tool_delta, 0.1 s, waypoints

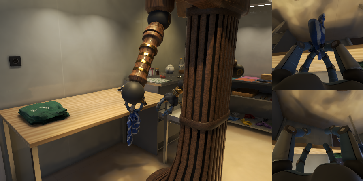R 216 520 1526, -54 82 19, -78 -40 -48, 70, tips 0 -45 179, 45 0 179, 0 45 179, -45 0 179. L -29 471 1373, -22 93 30, -19 26 -95, 8, tips 0 14 174, 13 0 172, 0 -14 172, -9 4 171. Base. Camera 1319, 0 22 98, 100 0 0

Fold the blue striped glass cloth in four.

R500500500500500501499t500500500i500500500m500500500r500500500 L500500500500500500492t500480486i470500478m500530478r525496480 B500500500
